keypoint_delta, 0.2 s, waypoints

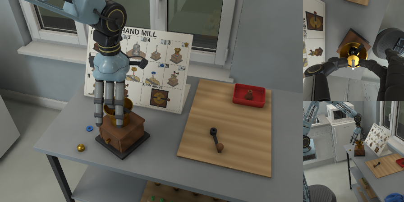R -125 581 674, 0 100 1, -15 1 -99, 27, tips 0 -27 159, 30 99 175, 0 24 161, -30 99 175. Base. Camera 769, -2 66 75, 100 3 0

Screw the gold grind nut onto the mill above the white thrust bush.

R500500501501500496502500504t500499500i500500500m500500501r500500500 B500500500
